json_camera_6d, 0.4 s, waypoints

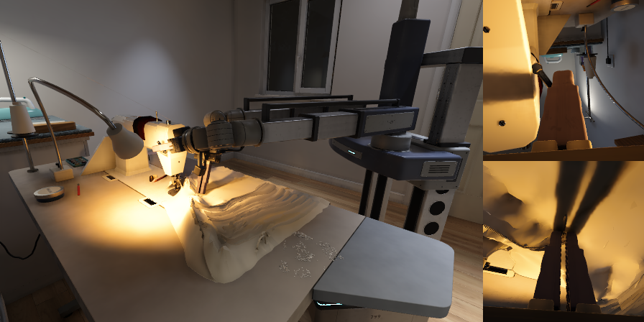R -134 95 792, -18 98 -10, 92 13 -38, 5. L -249 -38 712, -83 10 55, -51 26 -82, 0. Camera 351, 1 -95 -30
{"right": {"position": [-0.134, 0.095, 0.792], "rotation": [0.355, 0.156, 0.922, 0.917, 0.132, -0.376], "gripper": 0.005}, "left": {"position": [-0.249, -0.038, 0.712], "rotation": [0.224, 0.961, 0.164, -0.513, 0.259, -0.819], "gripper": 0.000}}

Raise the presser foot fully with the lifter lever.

{"right": {"position": [-0.133, 0.094, 0.792], "rotation": [0.355, 0.157, 0.922, 0.917, 0.132, -0.376], "gripper": 0.004}, "left": {"position": [-0.250, -0.033, 0.709], "rotation": [0.242, 0.959, 0.146, -0.520, 0.255, -0.815], "gripper": 0.000}}
